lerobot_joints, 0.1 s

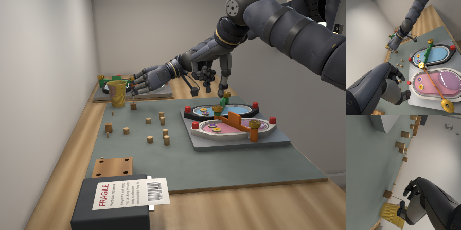R joints 65 44 -84 90 -2 -31 10, 717 -206 68, 82 -37 -43, 42 90 4, 6, tips 18 32 106, 18 61 107, 6 43 74, -10 40 66, -21 39 60. L joints 62 42 -52 109 78 -76 -5, 511 106 150, 0 0 -100, -46 89 0, 17, tips 15 -24 124, 15 -69 125, 6 -43 74, -10 -40 66, -21 -39 60. Torso joints 637. Base. Camera 683 869 360, -8 -94 -33, -99 10 -3
{"right_j1.pos": 64.5, "right_j2.pos": 44.1, "right_j3.pos": -84.0, "right_j4.pos": 90.1, "right_j5.pos": -1.6, "right_j6.pos": -31.1, "right_j7.pos": 9.8, "right_grip.pos": 6, "right_thumb_x.pos": 17.7, "right_thumb_y.pos": 31.9, "right_thumb_z.pos": 106.0, "right_index_x.pos": 18.2, "right_index_y.pos": 61.4, "right_index_z.pos": 107.4, "right_middle_x.pos": 6.1, "right_middle_y.pos": 43.5, "right_middle_z.pos": 74.4, "right_ring_x.pos": -9.9, "right_ring_y.pos": 40.5, "right_ring_z.pos": 66.4, "right_little_x.pos": -21.5, "right_little_y.pos": 39.1, "right_little_z.pos": 60.0, "left_j1.pos": 61.7, "left_j2.pos": 42.1, "left_j3.pos": -51.8, "left_j4.pos": 108.9, "left_j5.pos": 78.4, "left_j6.pos": -76.2, "left_j7.pos": -5.4, "left_grip.pos": 18, "left_thumb_x.pos": 15.2, "left_thumb_y.pos": -24.1, "left_thumb_z.pos": 124.1, "left_index_x.pos": 15.0, "left_index_y.pos": -69.0, "left_index_z.pos": 125.3, "left_middle_x.pos": 6.3, "left_middle_y.pos": -43.5, "left_middle_z.pos": 74.3, "left_ring_x.pos": -9.8, "left_ring_y.pos": -40.3, "left_ring_z.pos": 66.0, "left_little_x.pos": -21.2, "left_little_y.pos": -39.2, "left_little_z.pos": 59.5, "t1.pos": 637.2, "forward.pos": 0.0, "left.pos": 0.0, "turn_left.pos": 0.0}

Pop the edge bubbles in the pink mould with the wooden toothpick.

{"right_j1.pos": 63.7, "right_j2.pos": 43.2, "right_j3.pos": -83.5, "right_j4.pos": 87.8, "right_j5.pos": -3.0, "right_j6.pos": -29.7, "right_j7.pos": 10.1, "right_grip.pos": 5, "right_thumb_x.pos": 17.6, "right_thumb_y.pos": 31.8, "right_thumb_z.pos": 105.9, "right_index_x.pos": 18.2, "right_index_y.pos": 60.6, "right_index_z.pos": 107.6, "right_middle_x.pos": 6.0, "right_middle_y.pos": 43.8, "right_middle_z.pos": 74.0, "right_ring_x.pos": -10.0, "right_ring_y.pos": 40.7, "right_ring_z.pos": 65.5, "right_little_x.pos": -21.2, "right_little_y.pos": 39.2, "right_little_z.pos": 59.6, "left_j1.pos": 61.7, "left_j2.pos": 42.1, "left_j3.pos": -51.8, "left_j4.pos": 108.9, "left_j5.pos": 78.5, "left_j6.pos": -76.2, "left_j7.pos": -5.5, "left_grip.pos": 18, "left_thumb_x.pos": 15.1, "left_thumb_y.pos": -23.9, "left_thumb_z.pos": 124.1, "left_index_x.pos": 15.4, "left_index_y.pos": -68.6, "left_index_z.pos": 125.4, "left_middle_x.pos": 6.0, "left_middle_y.pos": -43.4, "left_middle_z.pos": 74.5, "left_ring_x.pos": -9.7, "left_ring_y.pos": -40.3, "left_ring_z.pos": 65.6, "left_little_x.pos": -20.6, "left_little_y.pos": -39.3, "left_little_z.pos": 59.5, "t1.pos": 637.2, "forward.pos": 0.0, "left.pos": 0.0, "turn_left.pos": 0.0}
